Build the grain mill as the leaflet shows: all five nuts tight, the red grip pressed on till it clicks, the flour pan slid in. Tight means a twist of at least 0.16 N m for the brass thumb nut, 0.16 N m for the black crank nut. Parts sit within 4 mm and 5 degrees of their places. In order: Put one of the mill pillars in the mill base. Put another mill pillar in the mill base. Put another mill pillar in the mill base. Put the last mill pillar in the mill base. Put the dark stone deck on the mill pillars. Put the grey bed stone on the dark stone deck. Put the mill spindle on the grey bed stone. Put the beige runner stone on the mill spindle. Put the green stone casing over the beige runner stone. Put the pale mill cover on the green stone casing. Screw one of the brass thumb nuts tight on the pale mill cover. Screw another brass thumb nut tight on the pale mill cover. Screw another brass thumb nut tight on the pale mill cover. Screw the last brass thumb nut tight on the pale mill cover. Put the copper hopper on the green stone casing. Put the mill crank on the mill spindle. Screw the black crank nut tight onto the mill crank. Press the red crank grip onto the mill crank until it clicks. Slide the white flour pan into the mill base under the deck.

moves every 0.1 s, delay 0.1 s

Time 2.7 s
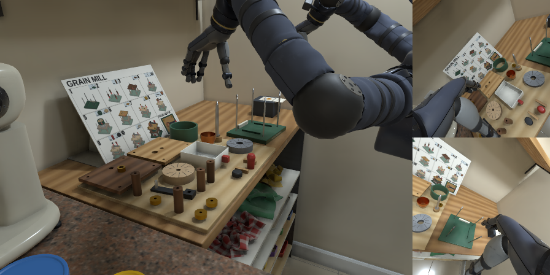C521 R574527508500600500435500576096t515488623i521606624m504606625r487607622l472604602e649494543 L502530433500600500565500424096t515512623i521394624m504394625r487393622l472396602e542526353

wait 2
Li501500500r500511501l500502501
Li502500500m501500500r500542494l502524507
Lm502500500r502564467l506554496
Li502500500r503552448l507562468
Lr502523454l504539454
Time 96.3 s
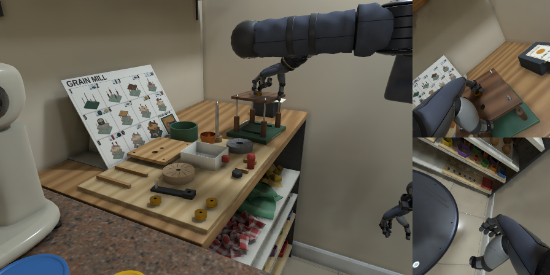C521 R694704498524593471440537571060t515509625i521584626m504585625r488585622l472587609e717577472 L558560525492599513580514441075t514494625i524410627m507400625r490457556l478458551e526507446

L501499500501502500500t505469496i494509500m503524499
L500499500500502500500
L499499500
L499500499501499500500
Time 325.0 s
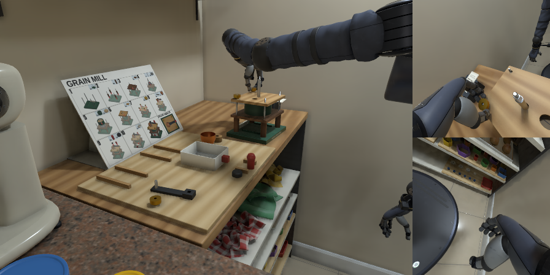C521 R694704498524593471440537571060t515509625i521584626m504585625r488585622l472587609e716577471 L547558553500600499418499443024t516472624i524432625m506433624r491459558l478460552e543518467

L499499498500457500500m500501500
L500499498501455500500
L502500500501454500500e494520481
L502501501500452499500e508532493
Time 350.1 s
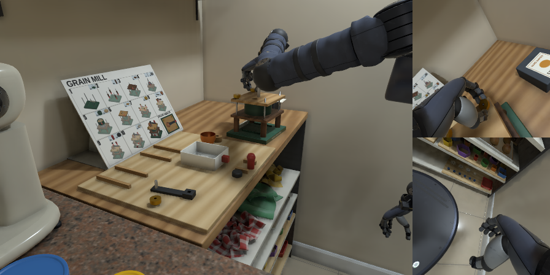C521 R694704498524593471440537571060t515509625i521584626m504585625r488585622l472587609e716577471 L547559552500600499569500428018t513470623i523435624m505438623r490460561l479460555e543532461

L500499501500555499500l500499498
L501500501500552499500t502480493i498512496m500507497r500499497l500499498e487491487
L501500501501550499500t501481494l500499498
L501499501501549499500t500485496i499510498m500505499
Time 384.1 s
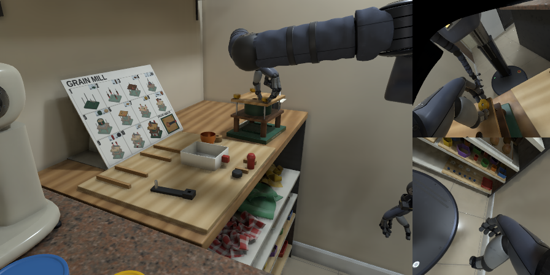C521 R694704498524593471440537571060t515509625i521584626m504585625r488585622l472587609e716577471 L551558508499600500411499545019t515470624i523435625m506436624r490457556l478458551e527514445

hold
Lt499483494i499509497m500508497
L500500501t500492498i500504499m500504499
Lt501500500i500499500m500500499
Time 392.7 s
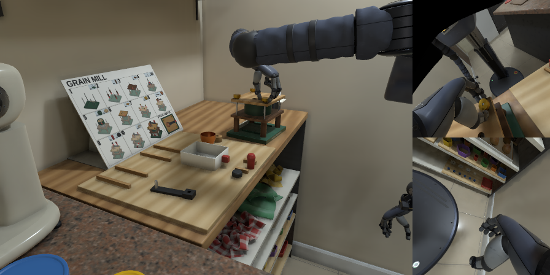C521 R694704498524593471440537571060t515509625i521584626m504585625r488585622l472587609e717577472 L551558509500600500412500548024t513472624i524433625m506434625r490457556l478458551e527513447

L500500500500461500500
L500500499500448500500
L499500498501445500500e485504451
L500500499501444500500
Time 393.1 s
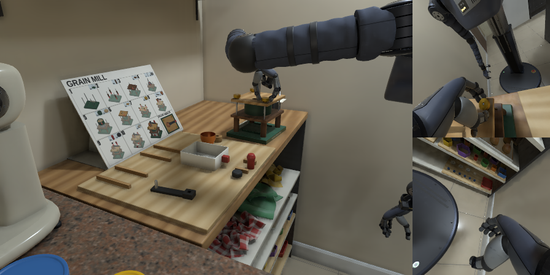C521 R694704498524593471440537571060t515509625i521584626m504585625r488585622l472587609e717577472 L551559509499600499400499502025t513473624i524432625m506434625r490457556l478458551e523515436

L501499500501444499500
L501500500501448499500e493493459
L501500500501453500500
L501499500502455500500
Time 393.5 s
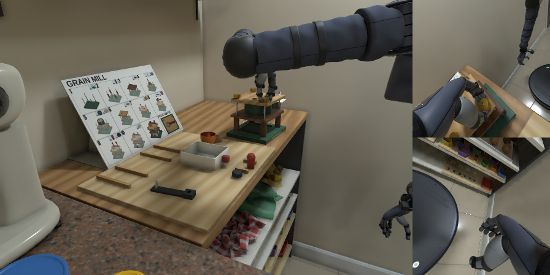C521 R694704498524593472440537571060t515509625i521584626m504585625r488585622l472587609e717577472 L551559508499600499430499429025t513473624i524433625m506434625r490457556l478458551e519514416

L501499500502457500500t501501500m500499500r500500503l500501504
L501500500501458499500e502513494
L501500500500455499500r500500503e506532506
L500501501500450500500t501500500
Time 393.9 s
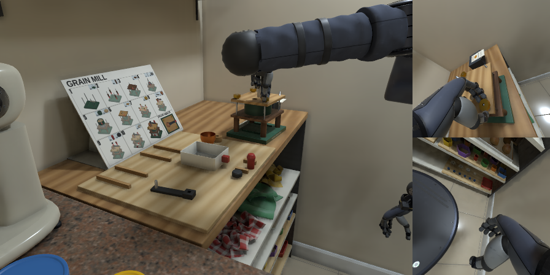C521 R694704498524593471440537571060t515509625i521584626m504585625r488585622l472587609e717577472 L551558508499600500487500401026t514474624i524433625m506433625r490457558l478459554e519514410

L500500501500447500500t501495500i499505500m500504500r500502507l501502505
L501500501500445500500
L501500501500469501500t501499500i500501500m500501501l501501504
L500500501499513501500t502493498i500501499m500500499l500500501
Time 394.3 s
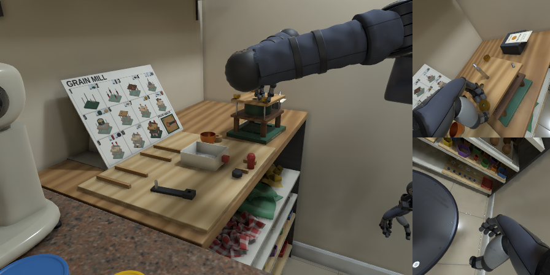C521 R694704498524593472440537571060t515509625i521584626m504585625r488585622l472587609e717577471 L551558508501600501560500420023t514474625i524436625m506436625r490459564l479461558e522523421

L499501499498543501500t503485496i499504498m500504498r500500498l500499498
L498500498499550500500t503476492i499509497m500508496r500500497l501500497
L498500499500548500500l501499497e495485475
L497500501501546500500t499480493i499510497m500509496r500500497l501499497
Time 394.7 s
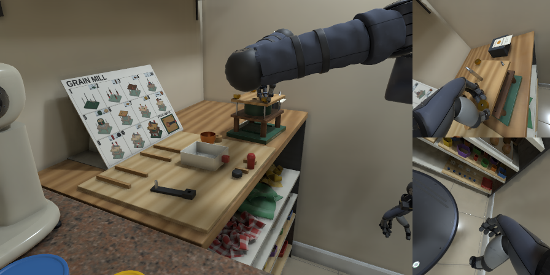C521 R694704498524593471440537571060t515509625i521584626m504585625r488585622l472587609e717577471 L552559508499600499531499405020t517471624i523437624m506436624r490459565l479461558e520521414

L498499502500545500500r500500497
L498499502500546499500l500500498
L498499502500546499500t498480493r500500497l500500498
L498499502500548499500
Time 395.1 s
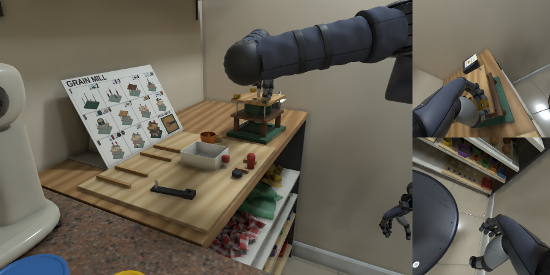C521 R694704498524593472440537571060t515509625i521584626m504585625r488585622l472587609e717577472 L552559508499600499456499410018t518470624i524437624m506436624r490459561l479460555e519517412

L498500502500552500500m499509497r500499497l500499498
L499499502500555500500
L499499502500556499500e510496549
L499500502499556499500t497481494r499499499l500499499e512488550
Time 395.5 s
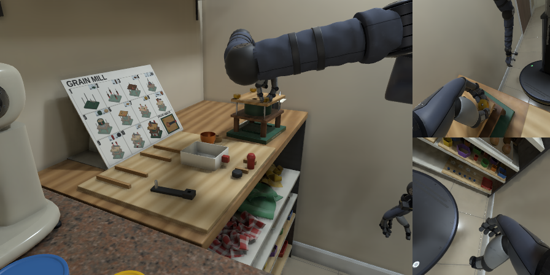C521 R694704498524593472440537571060t515509625i521584626m504585625r488585622l472587609e717577472 L551559508498600500406499465018t518469624i524437625m506436624r490459558l479459552e521520426

L500499502499557500500
L500499502500548500500t498489497i499506499m500506498r500499499e514486540
L500499502500526499500t500498500i500501500m500501500r501500500l500501500
L500499502500509500500t501501500i500499500m500499500r501501501l500501501e503492510
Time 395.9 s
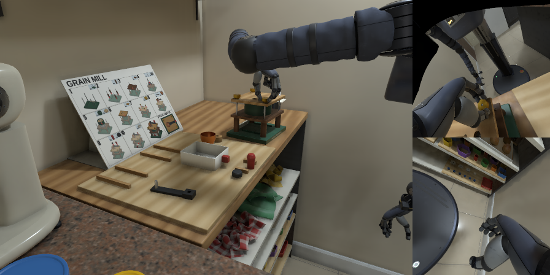C521 R694704498524593471440537571060t515509625i521584626m504585625r488585622l472587609e717577472 L551559508499600500409499541018t517469624i524437625m506436624r490458557l478458551e527515445

Lt500502500i500498500m500498500
hold
hold
L501500500500491500500i500501499e496496494
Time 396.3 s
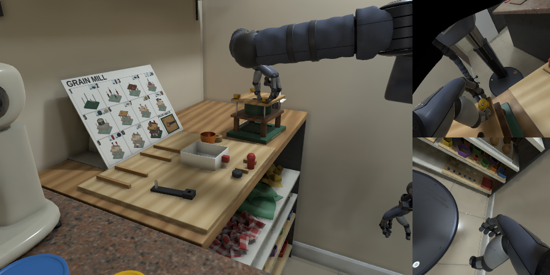C521 R694704498524593471440537571060t515509625i521584626m504585625r488585622l472587609e716577472 L551558508499600501412499548023t518472624i524434625m506433625r491459558l478459552e527513447

L501500500500470500500
L500500499500453499500m500501499
L499500498501446499500
L499500499501444500500m500501500
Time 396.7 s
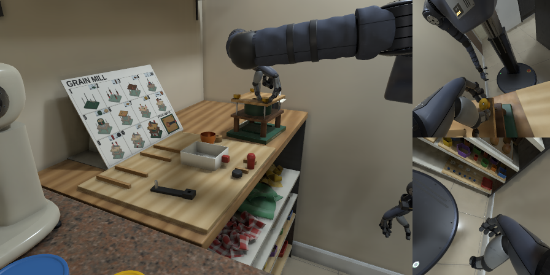C521 R694704498524593471440537571060t515509625i521584626m504585625r488585622l472587609e717577472 L551559509499600500402499520024t518472624i525434625m506433625r491459558l478459552e524513438

L500499500501444499500t500500499e489496450
L501499500501447499500i499502499
L501499500501452500500i499502500
L500500500501456500500
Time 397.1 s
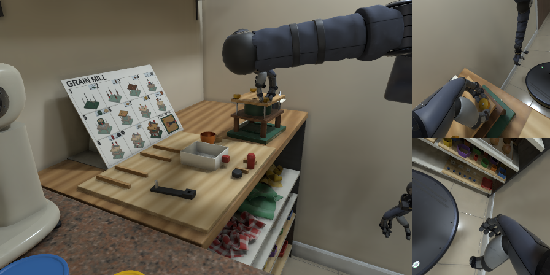C521 R694704498524593471440537571060t515509625i521584626m504585625r488585622l472587609e717577472 L551558508499600499425499434023t518472623i525434624m506434625r491459558l478459552e519512418

L500500500501458499500t498501501i499498501r499501508l501502507
L501500500501459499500t498496500i499499500m501501500r499501507l501502506e501505492
L501500500501458500500t499492498i499502499m500503499r499500502l501500502e504521501
L501500501500453500500t500493498r500500497l501499497e506535510
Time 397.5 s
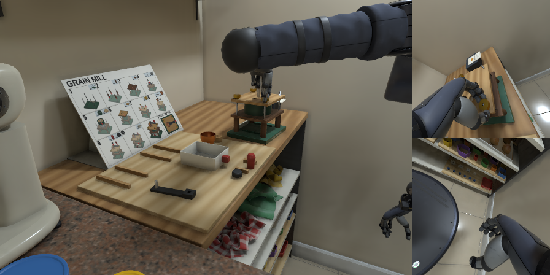C521 R694704498524593471440537571060t515509625i521584626m504585625r488585622l472587609e717577472 L551559508500600500479500402025t516473624i523433625m506434625r490460563l479461557e518511410

L500500501500447500500t501493499i500503500m500503500r500500497l501500497
L500500502500444500500t503486497i500506499m500505499r500500497l500500498
L501500502500452501500t504480494i499509498m500508497l500499498
L501500502500490501500r500499497l500499498
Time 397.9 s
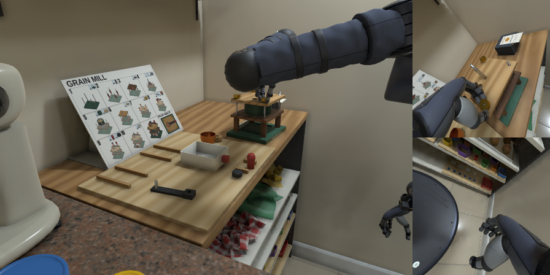C521 R694704498524593472440537571060t515509625i521584626m504585625r488585622l472587609e717577472 L551559508500600500552500414020t513471624i523435625m506437624r490460560l479461555e521522419

L501500502499531501500t506478493i499509498m500508497l500499498
L500500501499549500500r500499498l500499498
L500500501500550500500e495485473
L501500502500547500500t504480493r500499499l500499499
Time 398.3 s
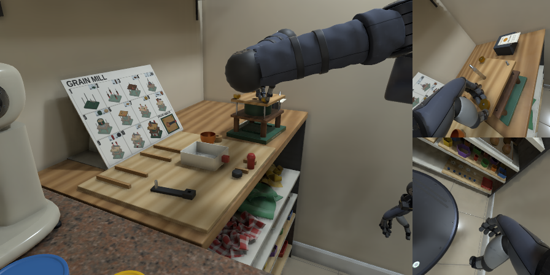C521 R694704498524593472440537571060t515509625i521584626m504585625r488585622l472587609e717577472 L551559508499600500540500408018t514470624i523436625m506439624r490459558l479459552e521522414

L502500502500545500500t503482494m500506498
L502500501500545499500t502483495i499509497r500499499
L502500501500546499500t502484495i499508497m500505498r499499499
L502500500500546500500t502485496i499507498m500504498
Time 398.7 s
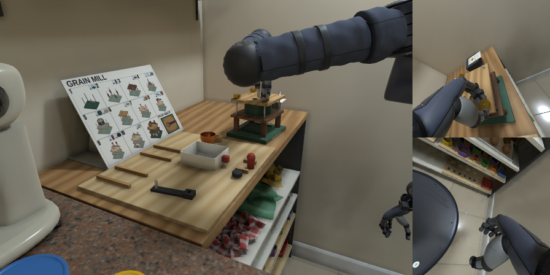C521 R694704498524593471440537571060t515509625i521584626m504585625r488585622l472587609e717577472 L551558508499600500463500407018t516470624i524435625m506439624r490458557l478458551e519518411

L502500500500549500500
L502500500499553500500
L501500499499556500500e509499547
L501500499499556501500e511491549
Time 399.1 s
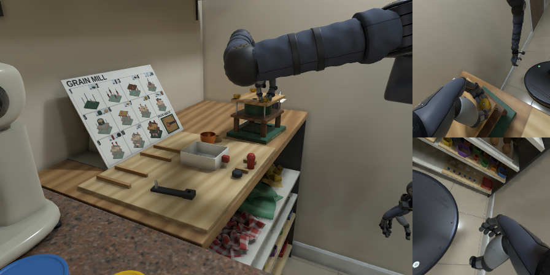C521 R694704498524593471440537571060t515509625i521584626m504585625r488585622l472587609e717577472 L551559509500600500415500447018t516470624i524435625m506438624r490457556l478458551e521520424

L501500498499556501500
L500500498500554500500e515487545
L500500498500536500500
L499500498499514501500
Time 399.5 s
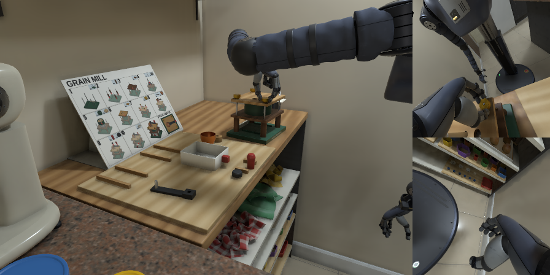C521 R694704498524593471440537571060t515509625i521584626m504585625r488585622l472587609e716577472 L551559509500600500407500536018t516470624i524435625m506438624r489457556l478458551e527516444

hold
Lt502487496
Lt502489497i499507498m500504499
Lt501495499i499503500m500502500e498494498
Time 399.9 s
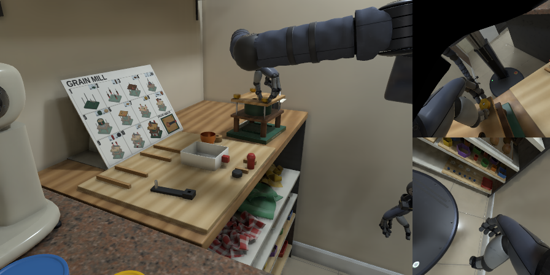C521 R694704498524593471440537571060t515509625i521584626m504585625r488585622l472587609e717577472 L552559509500600500412500548018t515470624i524435625m506438624r489457556l478458551e528515447

Lt500501500i500499500m500499500
Lt500502500i500498500m500498500
L498501498501500500500t500502500i500497500m500497500
L499501499i500498500
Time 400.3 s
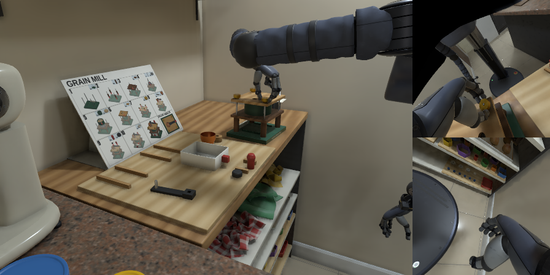C521 R694704498524593471440537571060t515509625i521584626m504585625r488585622l472587609e717577472 L552558509500600500412500548021t515471624i524434626m506437625r489457556l478458551e528513447

L500500500500498500500i501500500
L500500500500482501500i500501500m500500499e493495488
L500500500500462501500
L499500499501451500500
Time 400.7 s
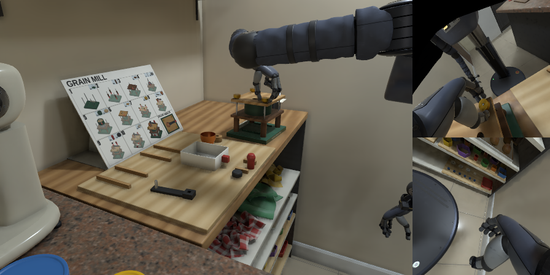C521 R694704498524593471440537571060t515509625i521584626m504585625r488585622l472587609e716577472 L551559509499600500408499539024t515473624i524432625m506434625r489457556l478458551e526512445

L499500499501447499500
L499499499501447499500
L500499500501447500500m500501500
L501499501501449500500e493493460
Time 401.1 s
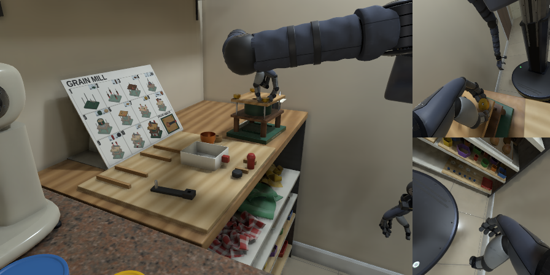C521 R694704498524593472440537571060t515509625i521584626m504585625r488585622l472587609e716577472 L551559508499600499406499465025t515473624i524432626m506434624r489457556l478458551e520514426

L501499500502452499500
L500499500502455499500
L501499500501457500500t501501500m500499500r500500501l500500501
L501500500501458500500r500502503l500500502e502512493
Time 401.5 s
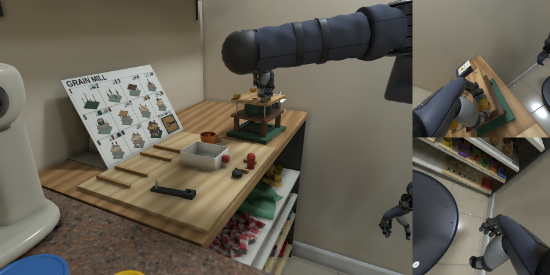C521 R694704498524593472440537571060t515509625i521584626m504585625r488585622l472587609e717577472 L551559508499600500453499412024t515473624i524433626m506435624r489457556l478458551e518511412

L501499501501456500500t500501500e505531501
L501500501500452500500t500496500i500504500m500501501r500502509l501503508e507533515
L500500501500449500500t500495500i500505500m500503501l501503507
L500500501501452500500i500504500
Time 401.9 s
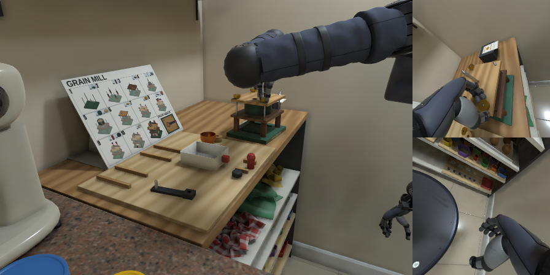C521 R694704498524593472440537571060t515509625i521584626m504585625r488585622l472587609e717577472 L551559508500600500518500402025t515474624i524433626m506434624r490460560l478459554e520520412

L500499501500488501500t501494498i500502499m500500499
L501500501499529501500t503486496i499505498m500503498r500499498l501499498
L499500500499547500500t504480494i499507497m500505497r500500497e494486472
L498500499500548500500t502479494m500506498l501500497
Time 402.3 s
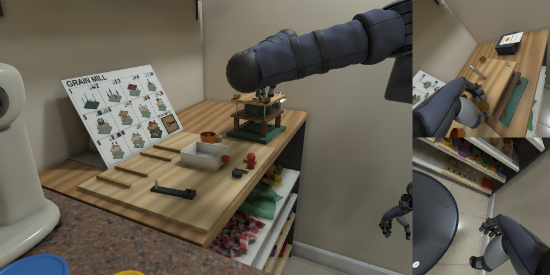C521 R694704498524593471440537571060t515509625i521584626m504585625r488585622l472587609e717577472 L552559509499600500535500406021t514473624i524437625m506436624r490460566l479461559e521522415

L499499501500547500500t501479493i498510497m500507497r500500497l501500497
L499499502500546500500t499479493i498512497m500509497r500500497
L499499502500545499500l500500498
L499499501500547499500r500500497l500500498
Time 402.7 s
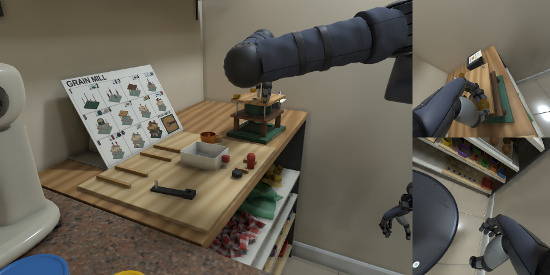C521 R694704498524593471440537571060t515509625i521584626m504585625r488585622l472587609e717577472 L551559508499600499467499406019t517470624i524436625m506436624r490460562l479460556e520518411

L499500501500550499500t498481494i498511497m500508497l500500498e503502530
L499500501500553499500t498483495i498510497m500507498r500499497l500499498
L500499501500554500500t497485495i498509497m500506498l500499498
L500499501500538500500t497486496r500499498
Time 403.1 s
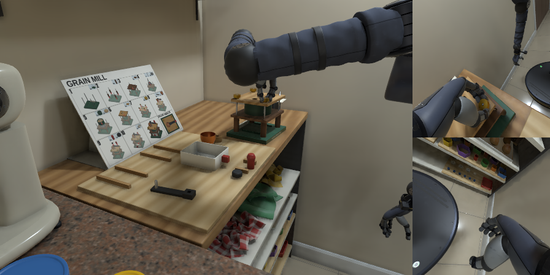C521 R694704498524593471440537571060t515509625i521584626m504585625r488585622l472587609e716577472 L551559508499600500418499443019t516470624i524436626m506436624r490460559l479460553e521519422

L500499501500516499500t498488496i499508497r500499498
Li499508498m500505498l500499499
Lr500499499
Lt498489497i499506498
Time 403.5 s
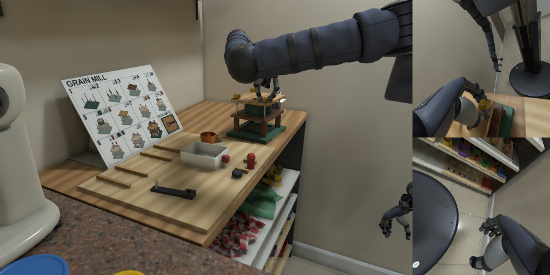C521 R694704498524593472440537571060t515509625i521584626m504585625r488585622l472587609e716577472 L551559508499600500401500483020t515471624i524436625m506436625r490459557l478459552e523520430

Lt499495499i499503499m500502499
Lt500501500i500499500m500499500l500501501
L499500501t500502500i500498500m500498500r500501500
Lt500503500i500498500m500498500
Lt500502500
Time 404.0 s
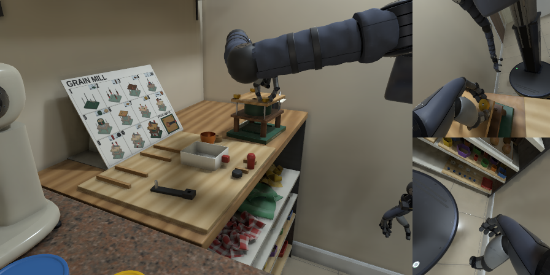C521 R694704498524593471440537571060t515509625i521584626m504585625r488585622l472587609e716577472 L551559508500600500401500483023t515472624i525434626m507434625r490458556l478459552e523520431

L500500500500499500500
L500500500500482500500e495497483
L500500500500460500500
L500499498500449500500r500501502l501500502
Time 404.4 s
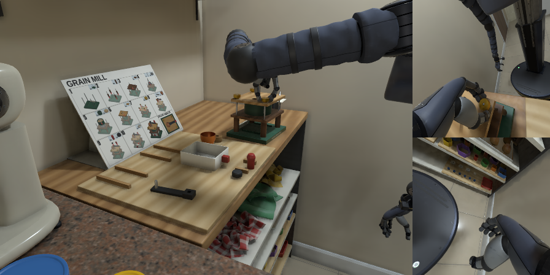C521 R694704498524593471440537571060t515509625i521584626m504585625r488585622l472587609e717577472 L551559509499600500404499473026t515474624i525433625m507433625r490459556l478459552e522519428

L501499498501448500500r500500503
L501500499501451500500i499500500r500501503
L501500501501454499500i499500500l500500502
L501500501501455499500t500495500i499501500m500504501r500500507l500501506e502509489
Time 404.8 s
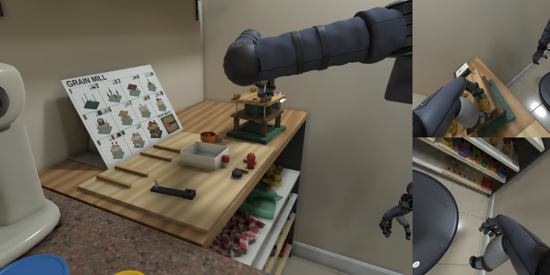C521 R694704498524593472440537571060t515509625i521584626m504585625r488585622l472587609e717577472 L551559508499600499441499419026t515474624i525433625m507433625r490460559l478459554e519518413

L501500500501453500500t500496499i500502499m500501500e507528500
L501499500501455500500t501488497i499506498m500504498r500499503l501501502e509531511
L501499501500486500500t502481494i499509497m499506496r500500497l501500497
L500500501499524500500t503479493i499510497m499508496r500500497l501500497
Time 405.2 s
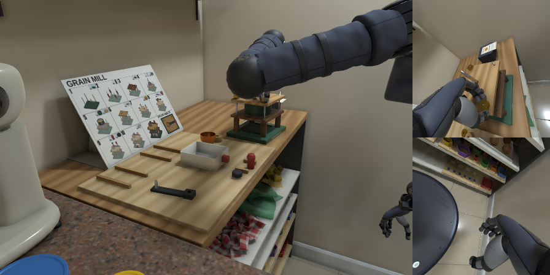C521 R694704498524593472440537571060t515509625i521584626m504585625r488585622l472587609e717577472 L551559508500600500513500401022t514472624i524434625m507435625r490460565l478461559e522526412

L500500501499544500500t503479493i499510498m500507498r500500497l501500497
L500499501500548500500r500500497l500500498
L500499501500549500500l500500498
L500500501500551500500i498511497r500500497l500500498
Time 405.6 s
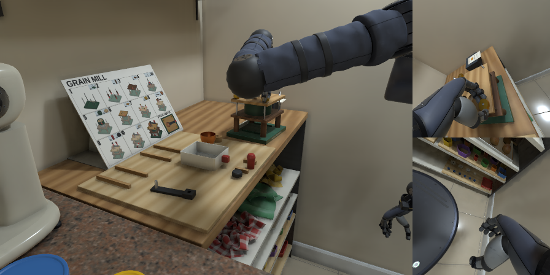C521 R694704498524593472440537571060t515509625i521584626m504585625r488585622l472587609e717577472 L551559508499600499464499407019t515470624i524435625m506437624r490460561l479461555e521524411

L500500501500553499500r500499497l500499498
L500500501499554499500
L500499501499549500500
L501499500500529500500r499499499l500499498
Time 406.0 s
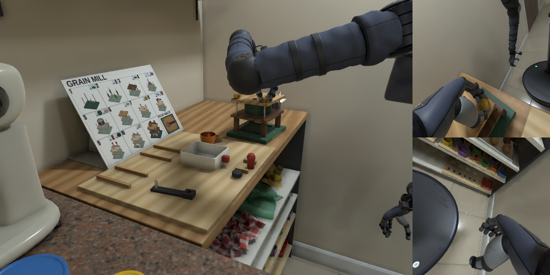C521 R694704498524593472440537571060t515509625i521584626m504585625r488585622l472587609e717577472 L551559508499600500409500459019t515470624i524435625m506437624r491459558l479460553e523525425

Lt498481494
hold
Lt496481494m500505498r500499499
L500499499499505500500
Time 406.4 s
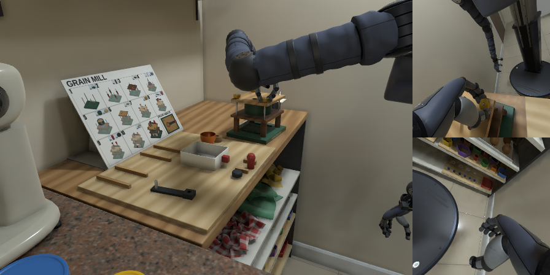C521 R694704498524593471440537571060t515509625i521584626m504585625r488585622l472587609e717577472 L551559509500600501401500484019t518470624i524435625m506437624r490458557l478459551e524525431

L500500499499521501500t495483494i499510497m500505498r500499499
L501500499499535501500
L501500499499541500500e509484534
L501499501500537500500t494483494m500507497e506476528
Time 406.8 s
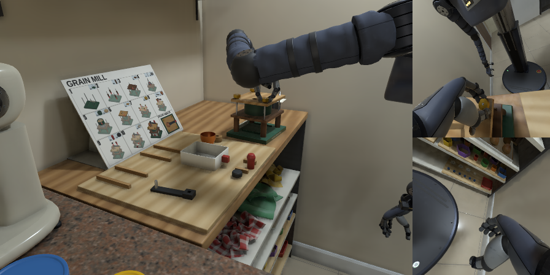C521 R694704498524593471440537571060t515509625i521584626m504585625r488585622l472587609e717577472 L551559508499600500401499511019t518469624i524435625m506436624r490458556l478459551e526523439

L500499501500521500500t493482494
L501499501500507500500t491482494i498510497m500508497r500499500
hold
Lt497483494m501507497
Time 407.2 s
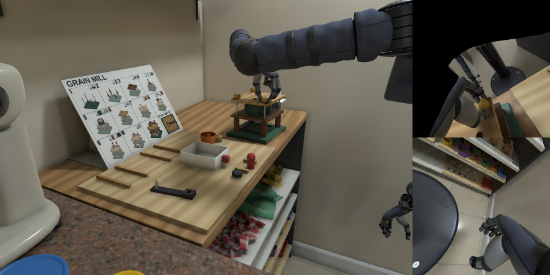C521 R694704498524593471440537571060t515509625i521584626m504585625r488585622l472587609e717577472 L551559509500600500410500544018t514469624i525435625m505436624r490457556l478459551e528518446

hold
hold
hold
Lt499484495m500506498
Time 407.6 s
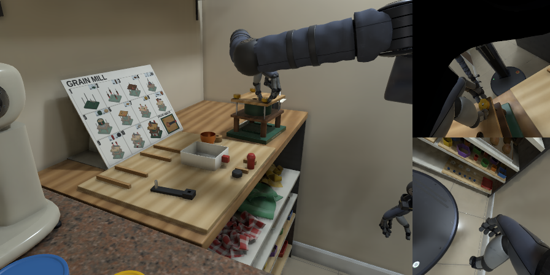C521 R694704498524593471440537571060t515509625i521584626m504585625r488585622l472587609e717577472 L551559509500600500410500544019t513469624i524435625m506437624r490457556l478459551e528518446

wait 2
Lt499490497i499507498m500504498
Lt500497500i500502500m500501500e499495500
Lt500501500i500499500m500499500
Lt500502500i500497500m500497500
hold
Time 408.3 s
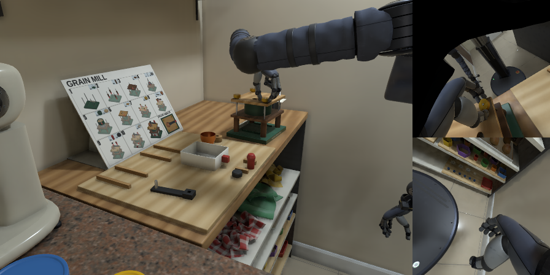C521 R694704498524593471440537571060t515509625i521584626m504585625r488585622l472587609e716577472 L551559509500600500410500544021t514471624i525434626m506436625r490457556l478459551e528516446

hold
L500500500500494500500i500501500e496494494
L500500500500475500500
L500500499500457500500t500501500
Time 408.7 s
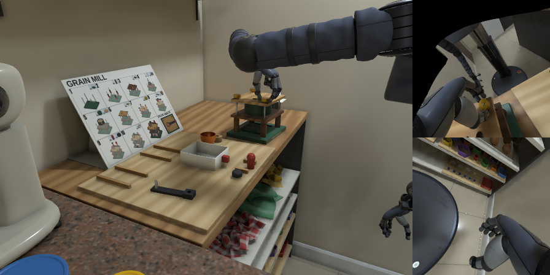C521 R694704498524593471440537571060t515509625i521584626m504585625r488585622l472587609e717577472 L551559509499600500407499537024t514472624i524432625m506434624r490457556l478459551e527515445

L500500498500450500500r500501502l501502502
L499500498501449500500
L500499500501449500500t501500500l500501502
L501499501501450500500i499500500r500500502
